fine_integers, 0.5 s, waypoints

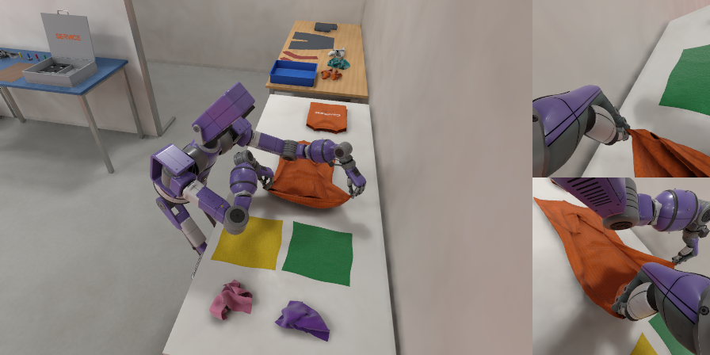R 291 149 927, 0 0 -100, 61 79 0, 0, tips 13 49 122, 22 46 124, 1 50 127, -13 47 122. L 681 322 929, 5 -2 -100, -96 29 -6, 0, tips 14 -42 125, 22 -52 126, 5 -45 125, -13 -47 122. Base. Camera 891 -806 1956, -40 64 -66, 84 54 2
29088,14892,92713,-10058,-29716,33,0,1276,4910,12209,2161,4611,12427,140,4983,12654,-1281,4730,12172,68147,32201,92859,-18521,24944,-699,0,1379,-4164,12462,2185,-5192,12615,461,-4498,12476,-1297,-4715,12170,0,0,0

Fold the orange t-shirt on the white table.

29048,14526,94191,-9770,-29865,129,0,1915,7814,10499,1803,2722,11435,460,3763,11926,-1280,4775,12170,70022,31627,94226,-19115,24249,-1014,0,2002,-7841,10439,1863,-2742,11424,509,-3553,11914,-1297,-4708,12171,-21,37,1
